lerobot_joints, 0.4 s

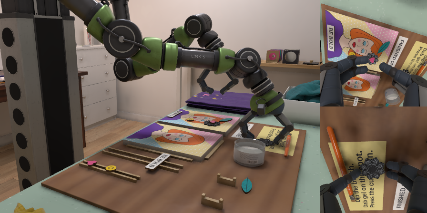R joints -32 43 42 -23 -50 -143, 681 111 793, 1 0 -100, -100 -7 -1, 53, tips 0 -36 133, 12 35 134, -12 34 134. L joints -6 2 123 -10 -86 -167, 504 196 900, 0 0 -100, 98 18 0, 22, tips 0 20 129, 12 -19 130, -12 -19 130. Torso joints 594. Base. Camera 802 -711 1101, -48 84 -25, 87 50 0
{"right_j1.pos": -31.7, "right_j2.pos": 42.6, "right_j3.pos": 42.4, "right_j4.pos": -23.1, "right_j5.pos": -50.2, "right_j6.pos": -143.0, "right_grip.pos": 42, "right_thumb_x.pos": 0.0, "right_thumb_y.pos": -35.9, "right_thumb_z.pos": 133.3, "right_index_x.pos": 11.5, "right_index_y.pos": 34.6, "right_index_z.pos": 134.3, "right_middle_x.pos": -11.5, "right_middle_y.pos": 34.3, "right_middle_z.pos": 134.2, "left_j1.pos": -6.1, "left_j2.pos": 1.9, "left_j3.pos": 122.6, "left_j4.pos": -10.3, "left_j5.pos": -85.6, "left_j6.pos": -166.6, "left_grip.pos": 17, "left_thumb_x.pos": 0.0, "left_thumb_y.pos": 20.2, "left_thumb_z.pos": 129.3, "left_index_x.pos": 11.5, "left_index_y.pos": -18.7, "left_index_z.pos": 130.4, "left_middle_x.pos": -11.5, "left_middle_y.pos": -18.7, "left_middle_z.pos": 130.4, "t1.pos": 593.7, "forward.pos": 0.0, "left.pos": 0.0, "turn_left.pos": 0.0}

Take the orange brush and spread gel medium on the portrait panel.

{"right_j1.pos": -31.7, "right_j2.pos": 42.9, "right_j3.pos": 41.2, "right_j4.pos": -23.4, "right_j5.pos": -49.4, "right_j6.pos": -142.5, "right_grip.pos": 33, "right_thumb_x.pos": 0.0, "right_thumb_y.pos": -29.7, "right_thumb_z.pos": 129.4, "right_index_x.pos": 11.5, "right_index_y.pos": 28.4, "right_index_z.pos": 130.3, "right_middle_x.pos": -11.5, "right_middle_y.pos": 28.7, "right_middle_z.pos": 130.2, "left_j1.pos": -6.1, "left_j2.pos": 1.9, "left_j3.pos": 122.6, "left_j4.pos": -10.3, "left_j5.pos": -85.6, "left_j6.pos": -166.6, "left_grip.pos": 18, "left_thumb_x.pos": 0.0, "left_thumb_y.pos": 20.4, "left_thumb_z.pos": 129.4, "left_index_x.pos": 11.5, "left_index_y.pos": -18.8, "left_index_z.pos": 130.5, "left_middle_x.pos": -11.5, "left_middle_y.pos": -18.8, "left_middle_z.pos": 130.5, "t1.pos": 593.7, "forward.pos": 0.1, "left.pos": 0.0, "turn_left.pos": 0.0}
